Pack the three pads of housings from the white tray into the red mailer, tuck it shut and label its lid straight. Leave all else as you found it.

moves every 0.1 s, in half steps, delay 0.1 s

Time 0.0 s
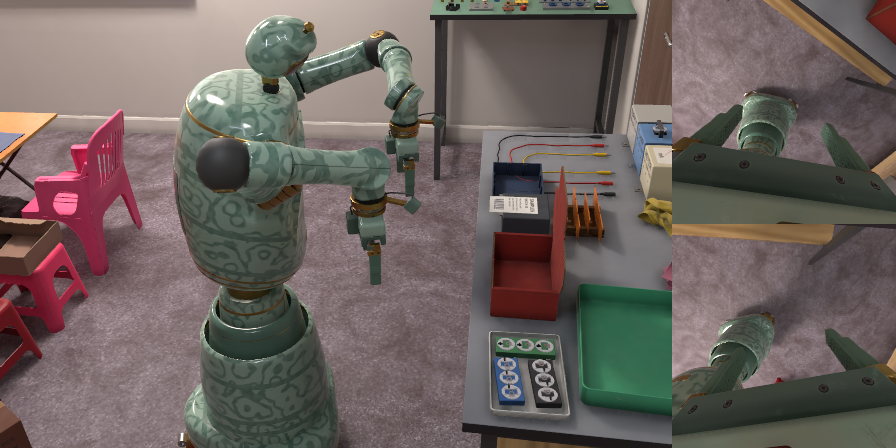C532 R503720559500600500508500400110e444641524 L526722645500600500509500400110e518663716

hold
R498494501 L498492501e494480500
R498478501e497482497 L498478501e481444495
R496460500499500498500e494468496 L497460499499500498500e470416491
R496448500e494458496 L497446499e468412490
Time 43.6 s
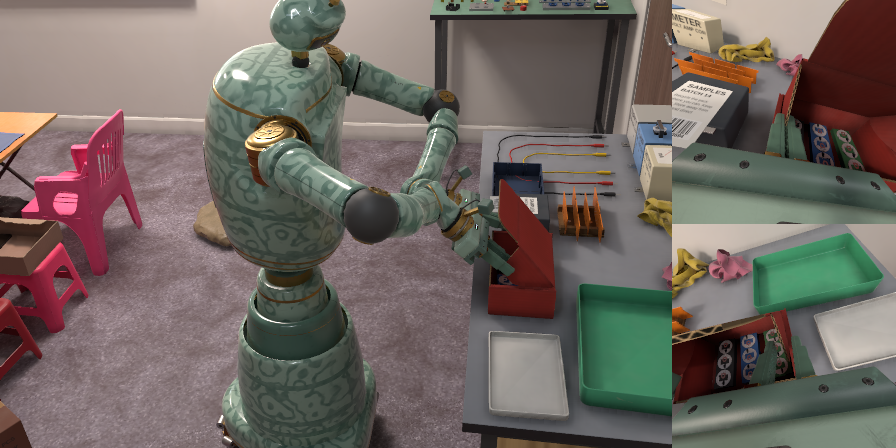C532 R576731567575564484477502403022e503666517 L585736614593532483483498401002e552694688

hold
hold
R477480503496494502500
R459462500495488504503
R461462490491480510500 L498498501
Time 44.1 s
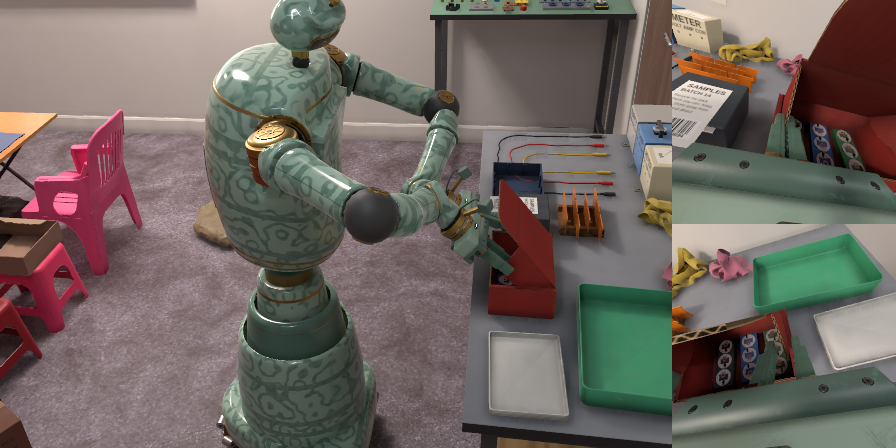C532 R573728568575565485480500402023e499664515 L585736614593533483483498402002e552694688

R476476479487474516500e453466476
R485484474486470519500e449474476
R487486473486468519504e447490476
R485484474485466517500
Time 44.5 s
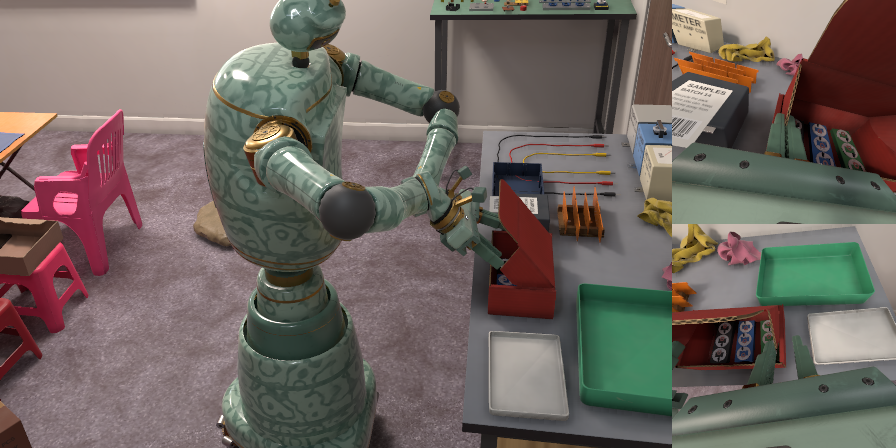C532 R568723563570571493500490400029e489659510 L585736614593533483483498402002e552694688

R487482473483466518503
R492478480483468518500
R497470488485468517505
R504460498485468517500
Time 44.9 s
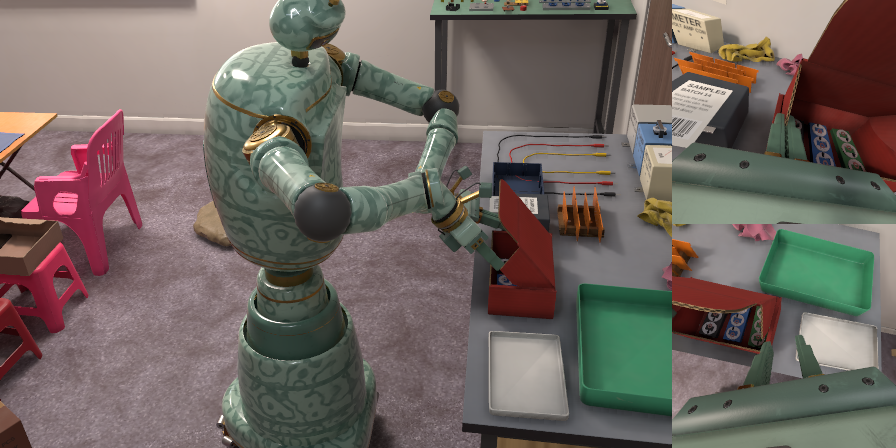C532 R566719558562578500525480405037e482655508 L585736614593533483483498402002e552694688

R510452504483466518504
R515450509483466518500
R515448511483468518505
R513448510483468518500
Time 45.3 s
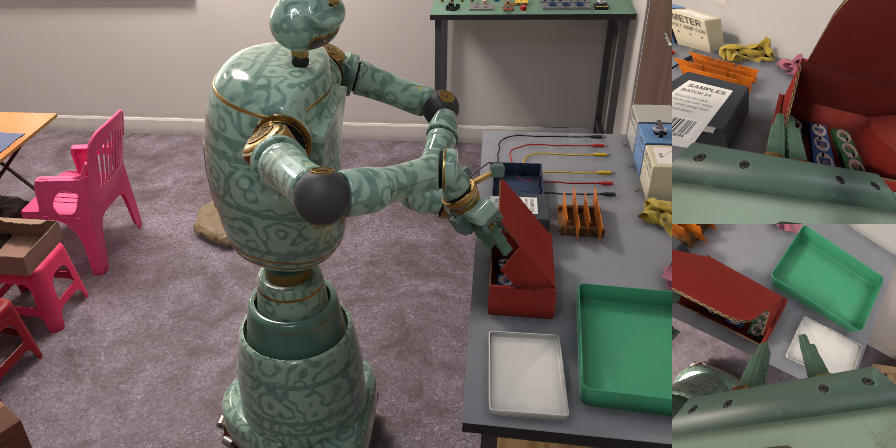C532 R569709559552585504549474417046e486647511 L585736614593533483483498401002e552694688

R514448512485468517504
R518454517485468517500
R521462524483468518504
R530478542483468518500
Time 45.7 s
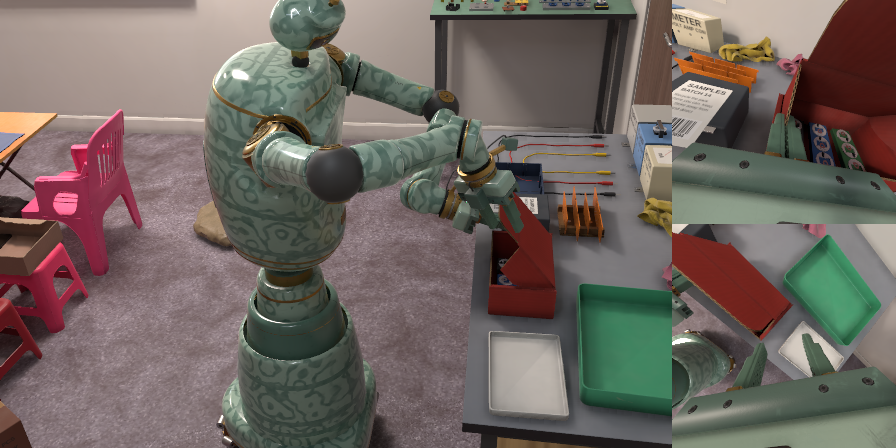C532 R572699562540591505570473434054e493640517 L585736614593533483483498401002e552694688

R537494558485468517505
R542506569485468515500
R543510573485468515504e580486579
R545510577485468515500
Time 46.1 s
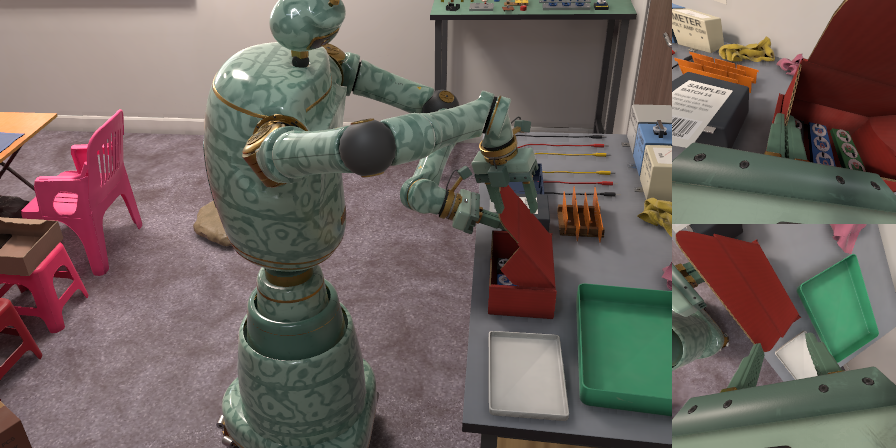C532 R580698575528596502586476456063e509636531 L585736614593533483483498401002e552694688

R542512576485470515500
R525518565488474512500
R504526550491480510500
R482534529497490508500
